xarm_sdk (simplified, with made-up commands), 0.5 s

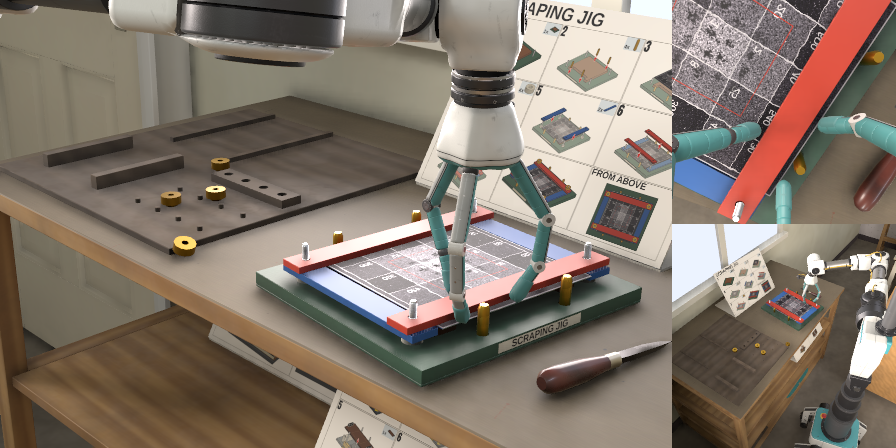R 388 -585 52, 2 0 -100, -36 -93 0, 65, tips 0 -31 200, 36 22 199, -37 21 199. Base. Camera -529 -984 508, 80 49 -36, 52 -85 0
arm.set_servo_cartesian([388.3, -585.0, 51.8, -179.8, -1.2, -21.1])
arm.set_gripper_position(314)
arm.move_thumb(0.0, -31.3, 199.7)
arm.move_index(36.5, 21.6, 199.1)
arm.move_middle(-36.8, 21.0, 199.4)
base.move(0.0, 0.0, 0.0)

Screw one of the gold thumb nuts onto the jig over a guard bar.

arm.set_servo_cartesian([388.3, -585.5, 80.2, -179.8, -1.2, -21.1])
arm.set_gripper_position(318)
arm.move_thumb(0.0, -31.6, 199.8)
arm.move_index(36.7, 21.6, 199.1)
arm.move_middle(-37.1, 21.3, 199.5)
base.move(0.0, -0.2, 0.0)
